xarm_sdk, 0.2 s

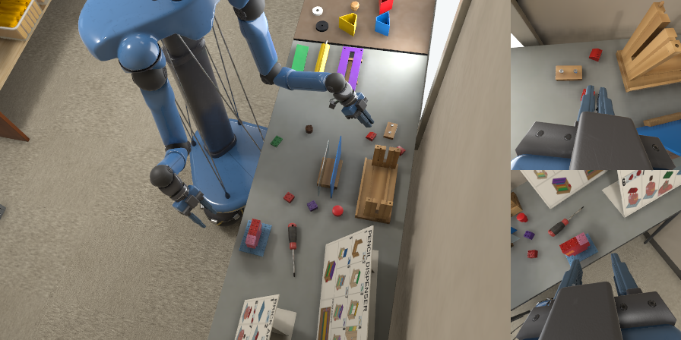R 493 -357 227, 66 16 -73, 25 -97 0, 50. L 558 367 116, 65 20 -73, 29 -96 0, 9. Base. Camera 1188 -454 1779, -41 19 -89, 63 77 -13
right.set_servo_cartesian([492.8, -357.3, 227.0, 179.7, -43.0, 14.5])
right.set_gripper_position(457)
left.set_servo_cartesian([557.9, 366.8, 116.3, -179.9, -43.1, 17.1])
left.set_gripper_position(79)
base.move(0.0, 0.0, 0.0)

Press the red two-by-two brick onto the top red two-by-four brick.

right.set_servo_cartesian([493.0, -358.5, 226.3, 179.8, -43.0, 14.4])
left.set_servo_cartesian([558.0, 365.8, 116.7, -179.8, -43.1, 17.0])
left.set_gripper_position(84)
base.move(9.3, 35.3, -3.3)
